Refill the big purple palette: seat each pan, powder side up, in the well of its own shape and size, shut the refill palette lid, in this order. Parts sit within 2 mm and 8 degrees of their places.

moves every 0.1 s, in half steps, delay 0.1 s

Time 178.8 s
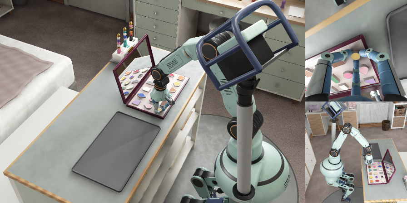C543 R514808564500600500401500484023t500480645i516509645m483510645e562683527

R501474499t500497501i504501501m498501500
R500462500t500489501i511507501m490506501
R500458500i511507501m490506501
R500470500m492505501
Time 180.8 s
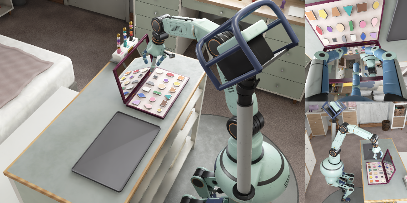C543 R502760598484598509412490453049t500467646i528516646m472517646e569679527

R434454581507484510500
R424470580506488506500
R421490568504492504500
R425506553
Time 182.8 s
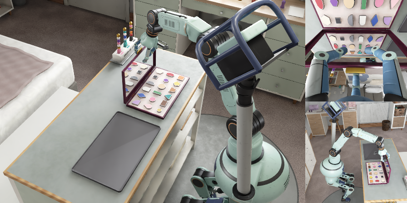C543 R496761613476596512419487443052t500467646i528516646m468519647e562688540

R595516455496500496500
R591526457496500493500m506496498
R588536457494500489500
R585544460493500485500
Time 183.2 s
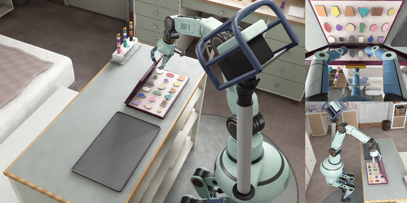C543 R516765603479597510419488443049t500467646i528516646m471516647e573678528

R576554464494500483500
R569564469493500485500
R560572472491500483500m502499500
R552576475493500485500
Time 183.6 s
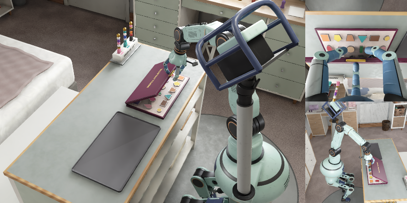C543 R533778595490599505418494443048t500467646i528516646m473515646e577676524

R541574481494500486500m501500500
R529568487495500487500m500501500
R520556491497500492500
R511544494m499501501
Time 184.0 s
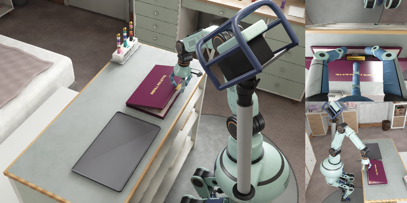C543 R542794591499600500418500443048t500467646i528516646m474515646e574678528

R507530496m498501501
R504520498
R504516498
R506514497m498500500
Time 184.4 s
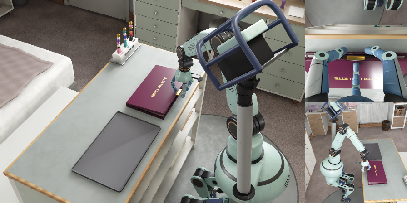C543 R543800591500600500418500443049t500467646i528516646m472516647e573679531

R504512498
R500512500m499500500
R500514500
R500514500
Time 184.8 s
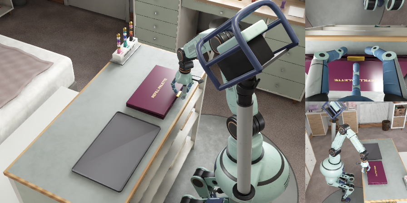C543 R544803590500600500418500443049t500467646i528516646m472516646e572680532

R500514500
R500516500499500499500
R500516500m498501501
R500516500
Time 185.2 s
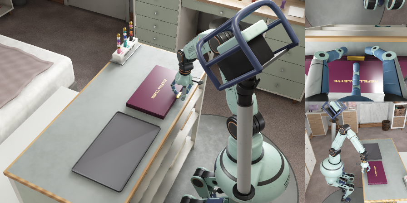C543 R544805590499600500417500444049t500467646i528516646m473516645e572681533

R501516499m497501502
R501518499m496502503
Rm495502504
Rm495502505
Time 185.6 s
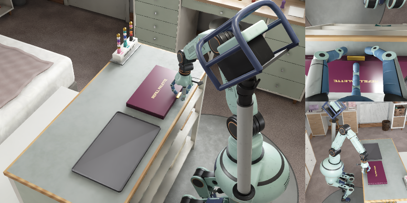C543 R544805590498600501418499443048t500467646i528516646m474515644e571681534

Rm494503505
Rm493503505
Rm493503505
Rm492504506
R504514498t500493500i506503500m485507505
R504496498t500481500i516509500m471515503
R503474497t500471500i525515500m457524499
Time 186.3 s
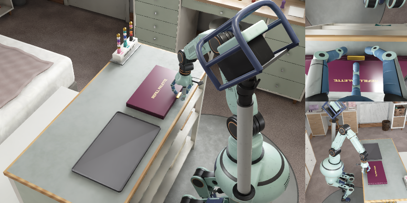C543 R544805590498600501418499443050t500466646i530517646m473516645e572681533

R507442496t500476500i522513500m458524494
R517418491m489507497
R528408488m507497500
R531412485t500499500m513493502
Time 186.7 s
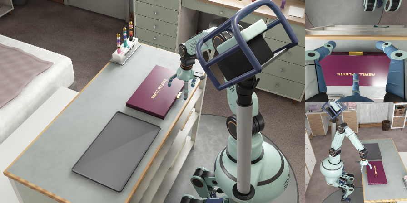C543 R546793589500600500417500444121t500436647i554532647m431539645e576677526

R531426485
R528446485
R520468491
R513482495
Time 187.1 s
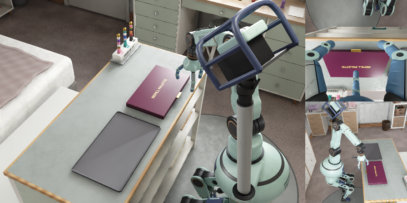C543 R552777586500600500417500444114t500435647i556532647m443533647e583673515

hold
hold
hold
hold
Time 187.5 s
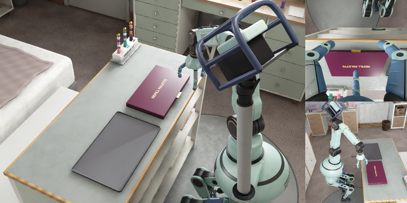C543 R554775585500600500418500443114t500435647i556532647m443532647e583672513

hold
hold
hold
hold
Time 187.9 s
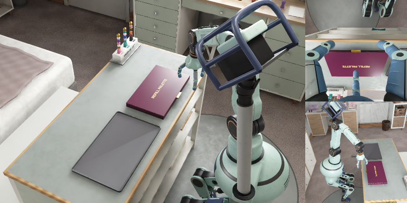C543 R554775585500600500418500443114t500435647i556532647m443532647e583672513

hold
hold
